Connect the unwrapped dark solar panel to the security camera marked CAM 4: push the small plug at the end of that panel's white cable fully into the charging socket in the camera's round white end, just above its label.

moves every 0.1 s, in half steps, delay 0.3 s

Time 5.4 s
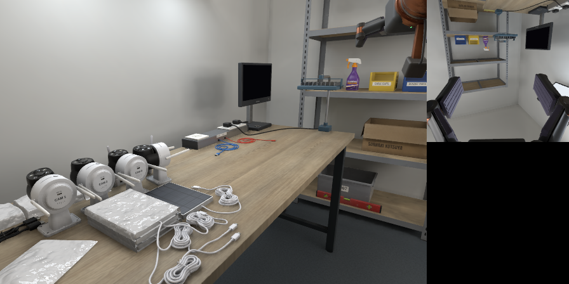C515 R584489378530528591405503531096e602447280

hold
R488506510497498507500
R466516525494494513500
R444526541492490522500
R430534549489488528500
R425538556486486533500
R421542557484486533500
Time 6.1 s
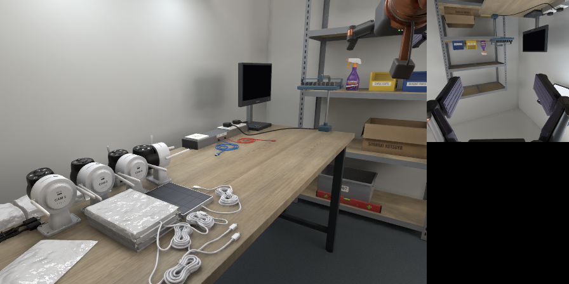C515 R579491381526532591404497528096e600447282

R419540558484486533500
R417538556484486533500
R421540555482486534500
R421544555480488534500
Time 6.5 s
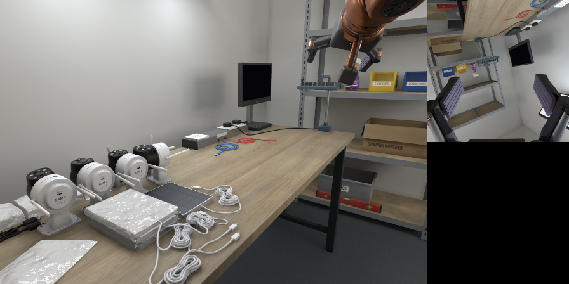C515 R563499393510546588405478523096e591445293

R421540555480488534500
R419542556479488532500
R418544554478490533500
R418542552478490533500
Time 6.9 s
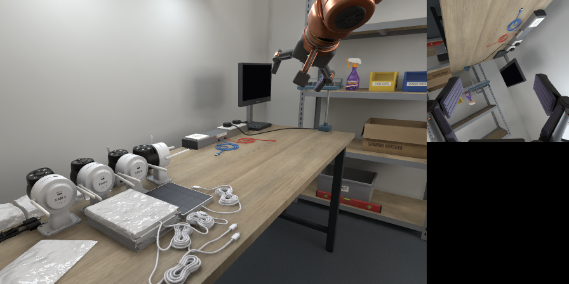C515 R545508405492559581411459520096e586444311

R420542551477492531500
R420542551475492529500
R418542552475492529500
R422544549475492529500
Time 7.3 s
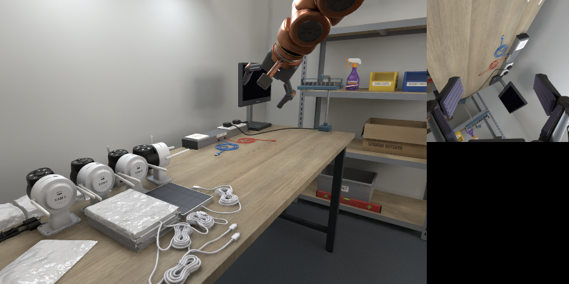C515 R528517417473567569421444524096e583446333

R424544549474494527500
R424546549472496525500e475570588
R423548545474496523500e462572570
R428546542475496521500
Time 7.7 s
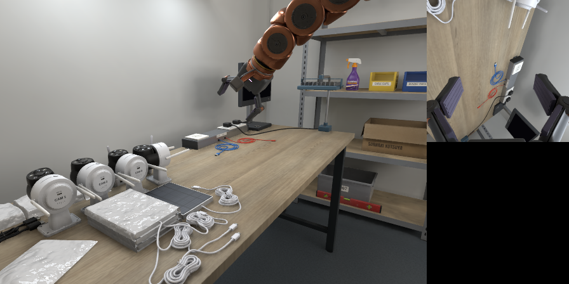C515 R511526428456573553431435533096e583455358

R434542539475496519500e443572545
R441540533479496516500e440558537
R446536528482496515500e445558532
R448534526482498515500e449560532
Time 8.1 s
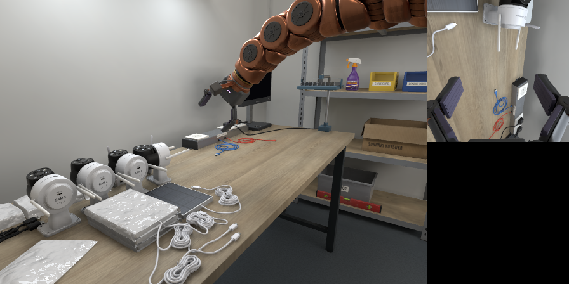C515 R496536437444575536440434545096e575470374

R444540527486498511500e443562533
R438544530491498508500e439564536
R440548525495498505500e443566531
R449550520e449564524
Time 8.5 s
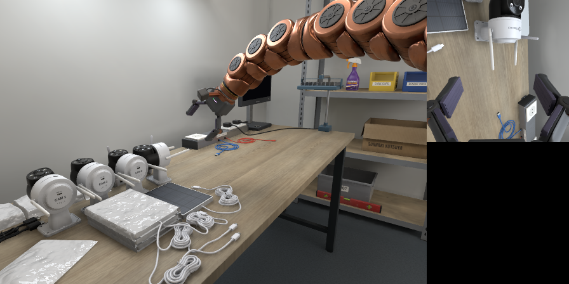C515 R485543444436573524446435554096e562484381

R463534511
R482516503500500502500
hold
hold
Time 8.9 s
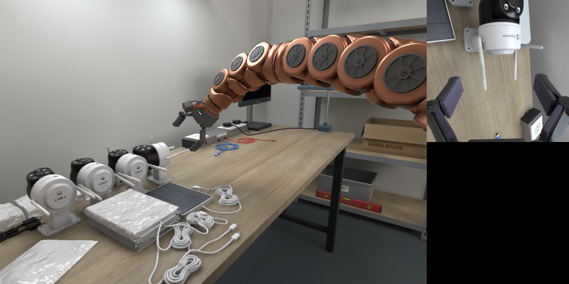C515 R473554448434573520446436556096e550498388

R500502500
R487506496
R465512484
R443522476
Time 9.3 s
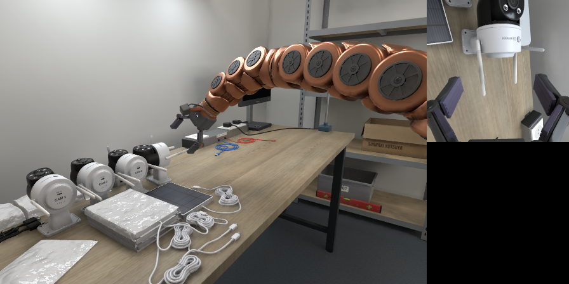C515 R472554449434572520447436556096e548500388

R428532475
R430538482
R444536494
R462528501
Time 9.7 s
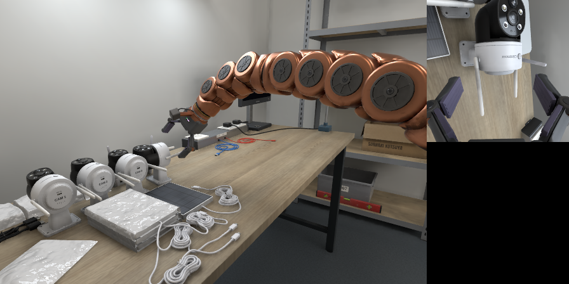C515 R463558445434572520447436556096e543504387

R474522503
R484514501
hold
hold
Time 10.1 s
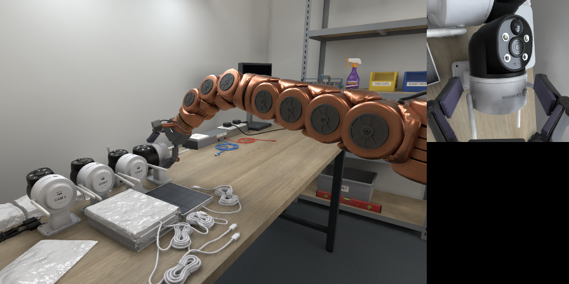C515 R452565444434572520447436556096e534517386

hold
R500500500500500500473
hold
hold
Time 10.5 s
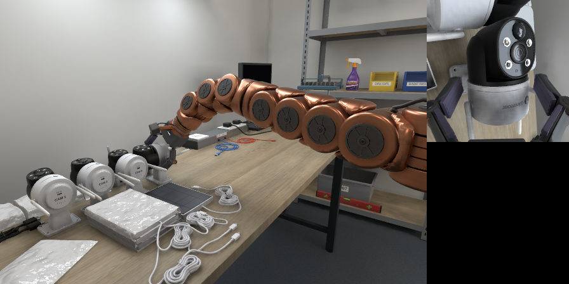C515 R450566444434572520447436556096e532522387

hold
hold
hold
hold
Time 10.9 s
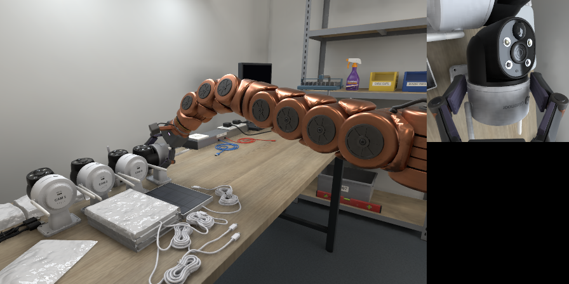C515 R450566444434572520447436556082e532522387

hold
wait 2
R504494501500508500500e496486487
R511490502500516500500e495470472
R517490505500526500500
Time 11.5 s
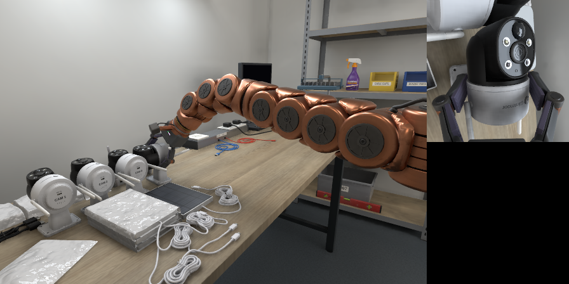C515 R450566444434572520447436556080e532522387

R521494506500532500500
R523494502500534500500
R521490502502536500500
R521494504502536500500
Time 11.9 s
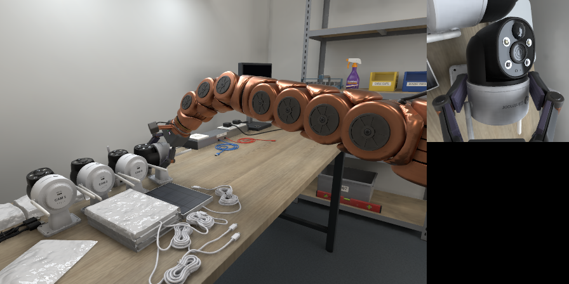C515 R452566445436572527454436561080e532517383

R519496503500534500500
R520498507500536500500e474522456
R518496507502536498500
R518496507502536500500
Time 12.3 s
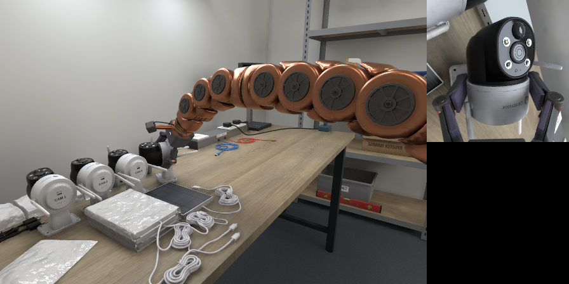C515 R457565445445572542471436571080e531509375

R520494507502536500500
R516496507502536500500
R513498504502536500500
R511504502502530500500
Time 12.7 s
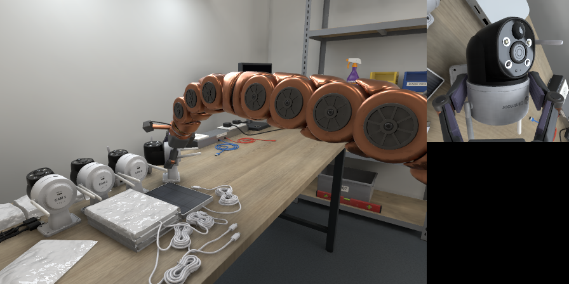C515 R461565447458573554489437577080e525515366

R508506501502520500500
R507502503500512500500
R502500500500504500500
R500498500
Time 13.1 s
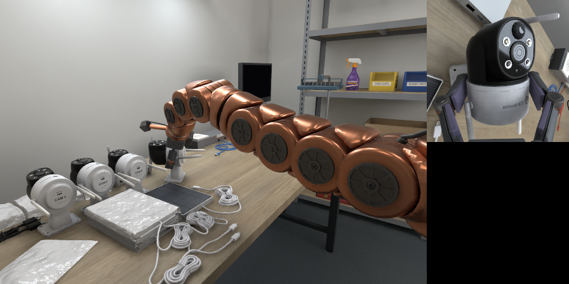C515 R463566447472572563508436576080e519528362

hold
R500500502500500500516
hold
hold
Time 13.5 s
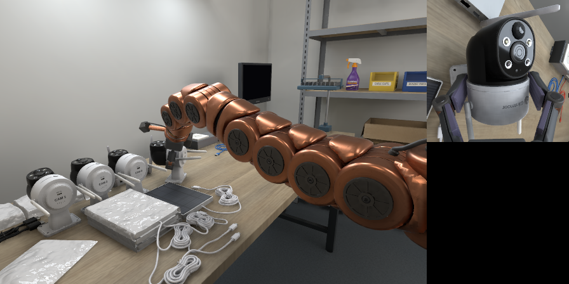C515 R464566448476572565512436576080e518530362

hold
hold
hold
hold
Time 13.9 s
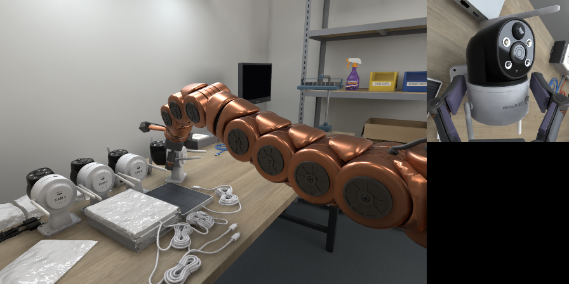C515 R464566448476572565512436576091e518530362

Re499492496
hold
hold
hold
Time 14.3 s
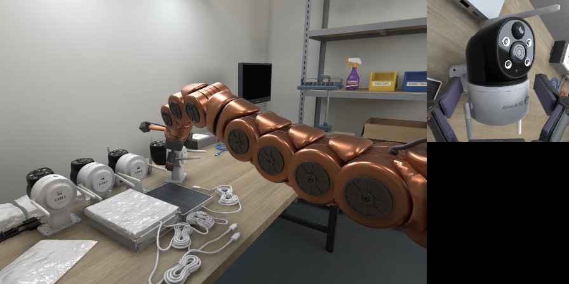C515 R464566448476572565512436576096e518530362

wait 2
Re508428499
Re510418498
R499496496e510432500
Re510464500
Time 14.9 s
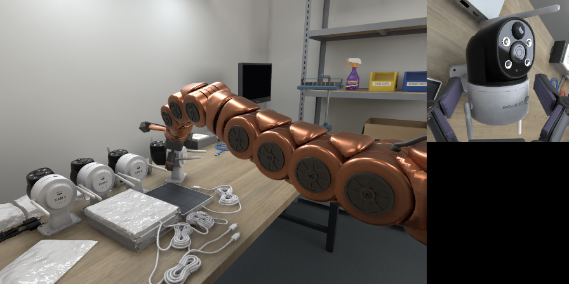C515 R464566448476572565512436576096e518529362

R505494495
R517478481498500502500e518452487
R526468467495502507500e535428479
R537468459484506515500
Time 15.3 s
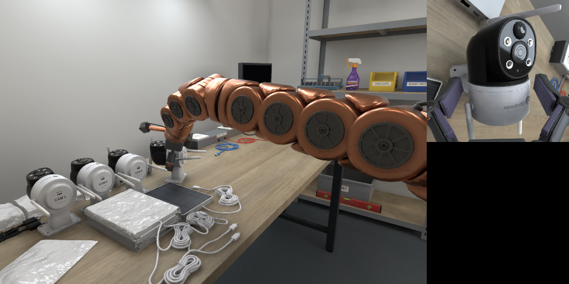C515 R464567448476572565511436576096e519518362

R543476460476510523500
R547482459472510523500
R550488460469510522491
R554496462469512522500
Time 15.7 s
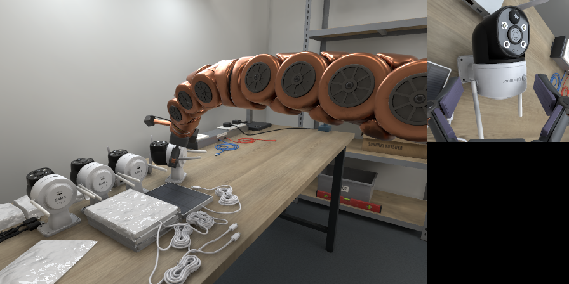C515 R469561442473573562517440578096e526505359

R557502465469512522480
R555510468469512518500e585474533
R552516472468512516483e588472547
R550520475468512516500e585478552
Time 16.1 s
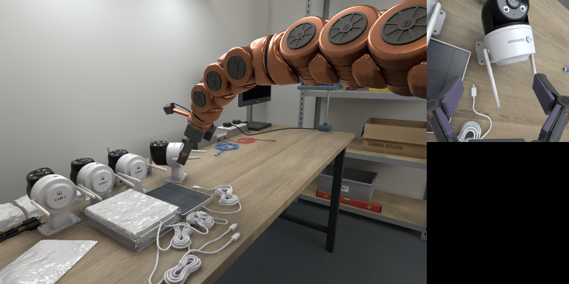C515 R479559433463579549532462587091e543494360

R549530477468512516500e577494545
R532540486476508513500e544510539
R514544497485504507500e511516528
R504530501492502501500
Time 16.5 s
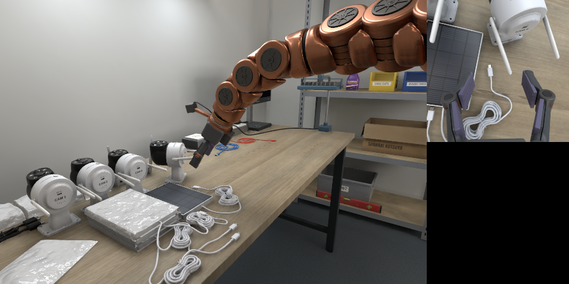C515 R490562426456583534543486589067e561490368

hold
hold
hold
hold
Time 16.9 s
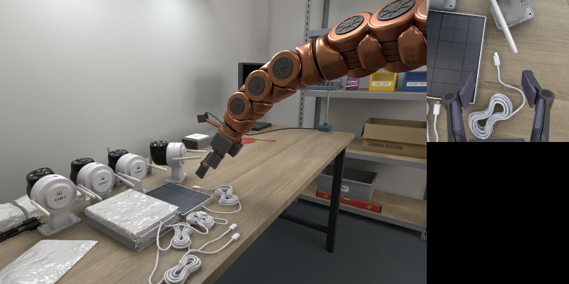C515 R493570424452584526547499588067e566492374

R498502502500500500460
R489514506500494500460
R477528510500486500460e465520510
R472538511500484500500e460524515
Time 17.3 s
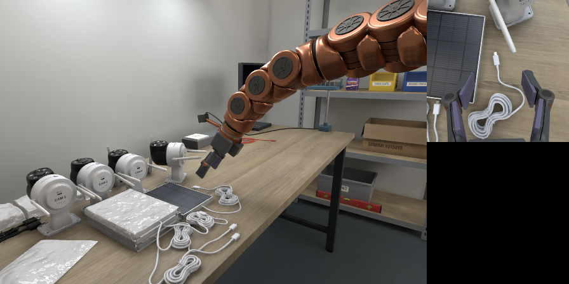C515 R493570424452584526547500588067e566492374

R476544511500484500500e464530517
R483536507500488500500
R489528506500494500500
R496522503
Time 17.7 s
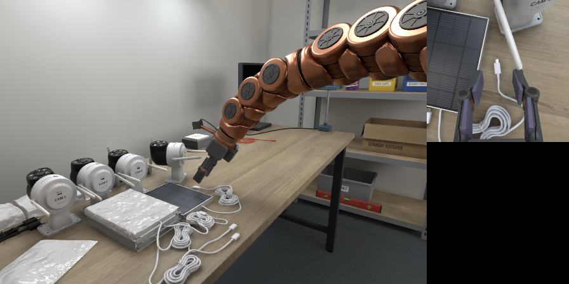C515 R488576426450584521539500592038e560495375

R500520502
R500510500
R500502500
R500502500500500500474
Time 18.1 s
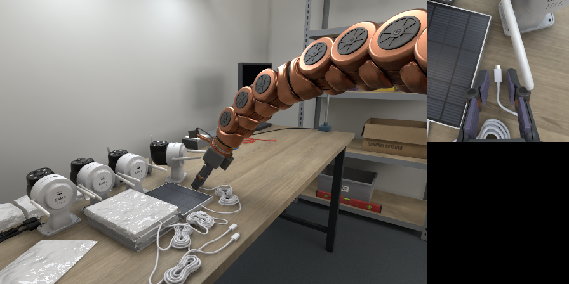C515 R486582427449584519535500594025e555501377

hold
hold
hold
hold
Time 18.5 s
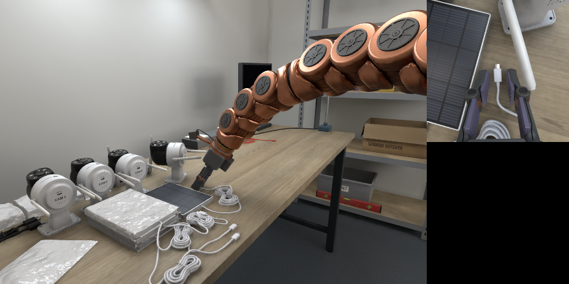C515 R486583427449584519535500594023e555501377

hold
hold
hold
R517488505500498500500
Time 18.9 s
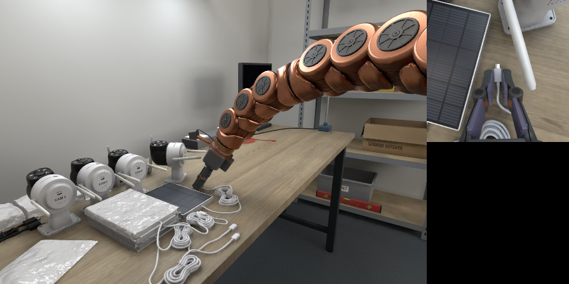C515 R486583427449584519535500594010e555502377

R535472514500494500500
R550450527500488500500e546464528
R550442542500482498500e538466532
R529434558498478498500e503482536
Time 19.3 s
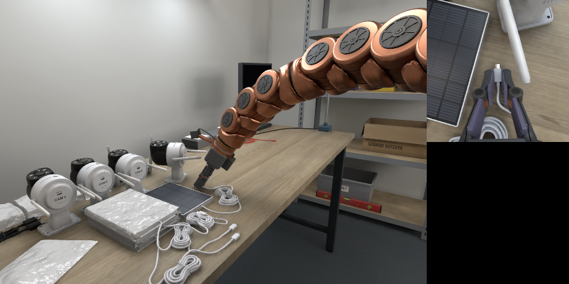C515 R489581428449584519534500594010e557501378

R493432564498478498500e467498541
R462448550500484498500e445516532
R447462532500490502500e447530522
R446474516e462520515
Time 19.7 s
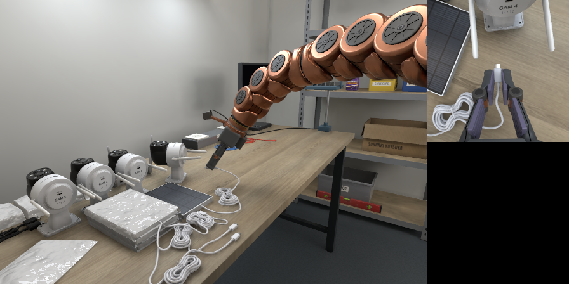C515 R496568438448584511521500598010e563495384

R459484510
R478494500
hold
R498496500
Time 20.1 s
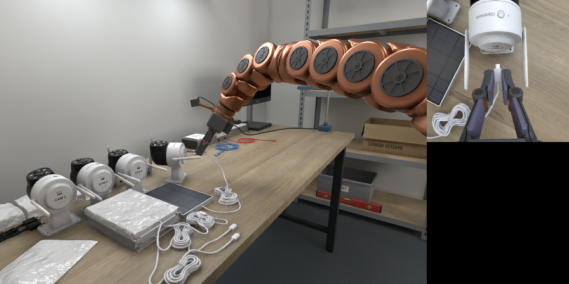C515 R487561445447585508515500599010e553499390

hold
hold
R496498501
R488498502
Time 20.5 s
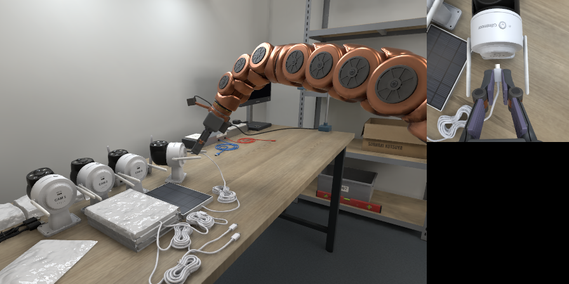C515 R485560445447584508515500599010e551500390

R482500503
R479500506
R478502504
R480502504
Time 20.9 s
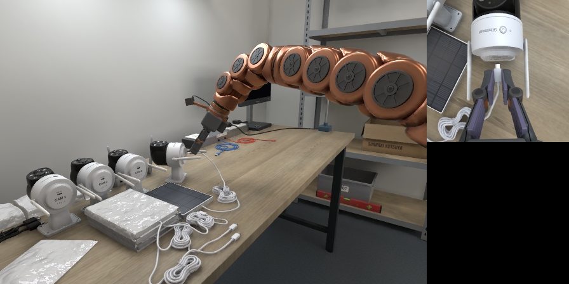C515 R483560445447584508515500599010e550501390

R486500501
hold
R504498499
R508498499
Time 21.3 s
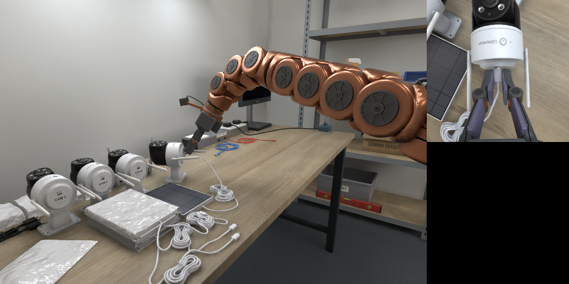C515 R479560446447585508515500599010e546506392

R510500498
R510502498
R506500499
hold
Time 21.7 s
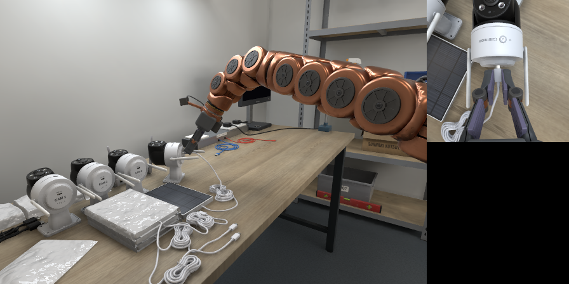C515 R479560445447584508515500599010e546506391

hold
hold
R514498497500502500500
R525498493
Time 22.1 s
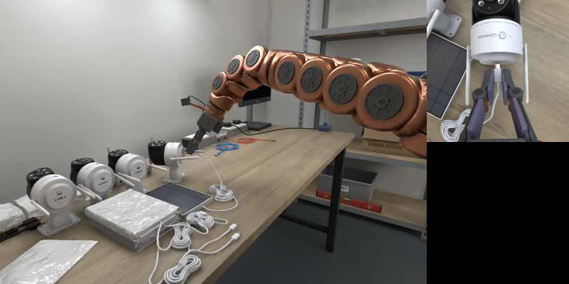C515 R480560445447584508515500599010e547505391

R521498494
hold
R500500500500500498500
R500500500
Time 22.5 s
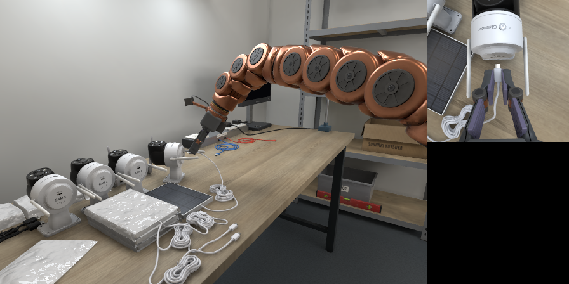C515 R483560444447584509516500599010e549501390

R496498503
R473496507
R449500509e466542516
R458506504e478530514
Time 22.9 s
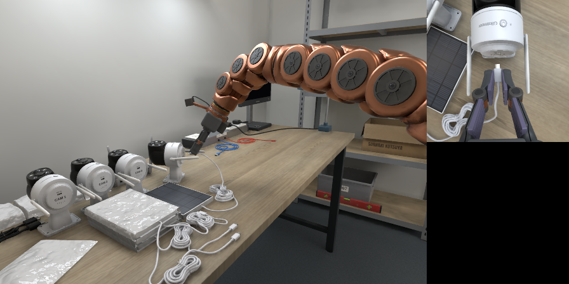C515 R484560444447585508516500599010e550500390

Re497508505
R502498500
R508498499500500502500
R510498498
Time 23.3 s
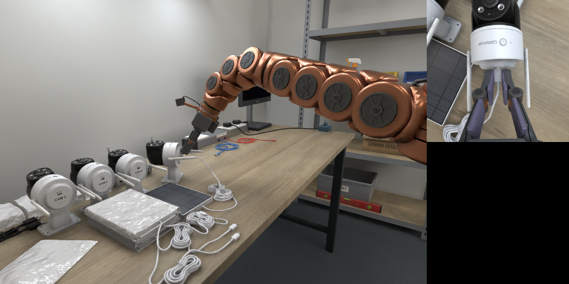C515 R476561446448585508516500599010e545507393

R511498496
hold
hold
R500500502
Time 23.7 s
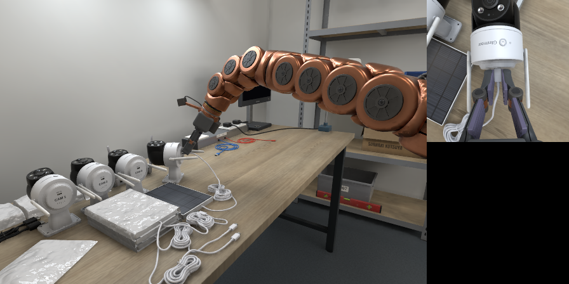C515 R477560445447584509516500599010e546505392

hold
R500500500500502500513
hold
hold
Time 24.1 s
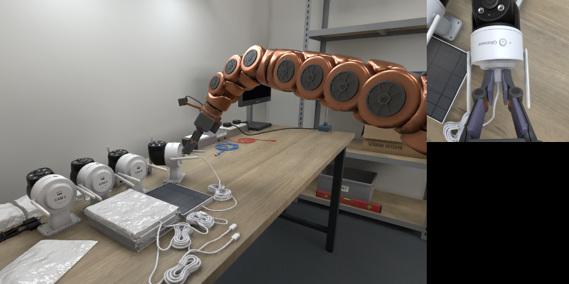C515 R478560445447584509516500599010e547504392

hold
hold
hold
R502496500
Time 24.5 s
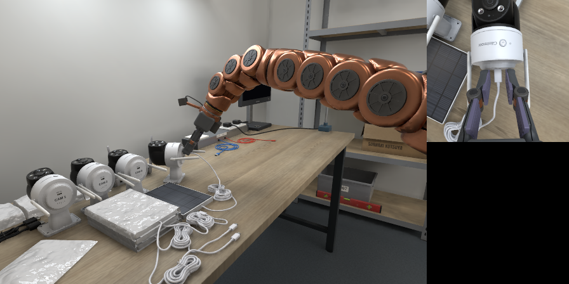C515 R478560445447584509517500599023e546503392

R508482499504500499500
R511468496508500497511e505466481
R513466494517502493500e501452461
R509470492528504489539e500436445
R503474483534502486500
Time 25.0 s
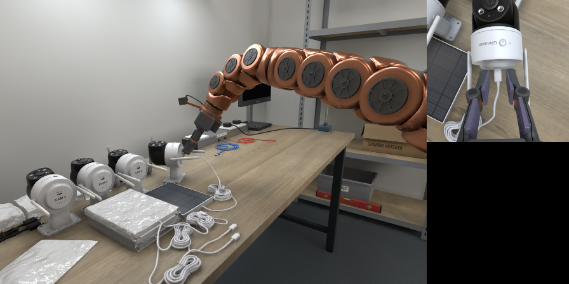C515 R479559445447584510517499599023e547501391

R498480480536502483540
R496488476536504483540
R491494475536504483540
R487502476536504483535
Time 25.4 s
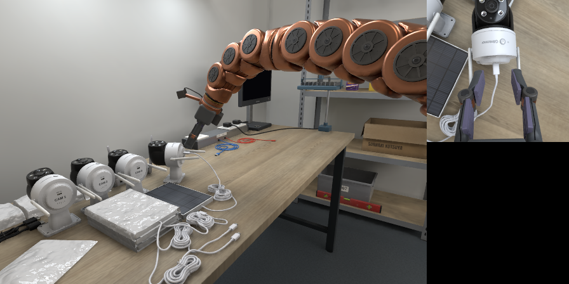C515 R480553443453585526518481596043e547489382

R488508478533504482500
R489516482531504480500
R487518486529506482500
R491510494518504489500
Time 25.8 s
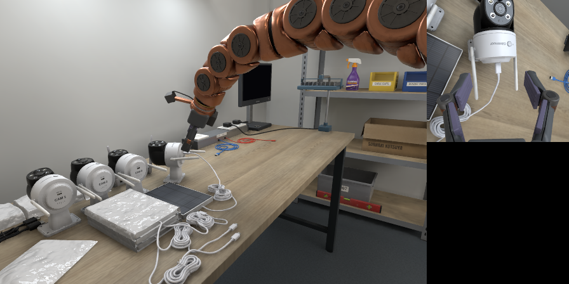C515 R478551438464580549516454587078e543481369

R498504498
hold
R500500500
R496502501
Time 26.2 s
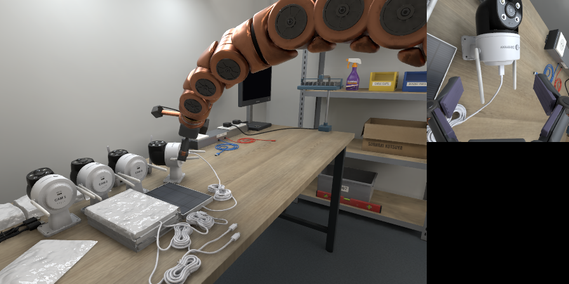C515 R476554435475572565512436576095e534484359

R479510510
R462518523
R451528533
R454538539
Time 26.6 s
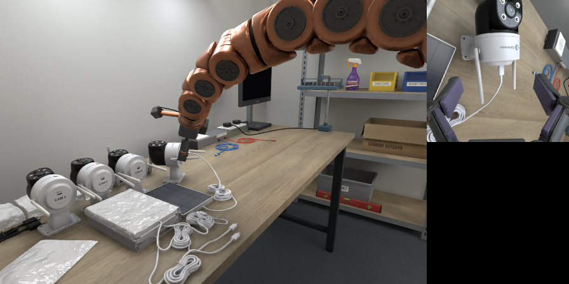C515 R476555435476572565512436576095e534485360

R462536537
R475530531
R486522523
R493522516
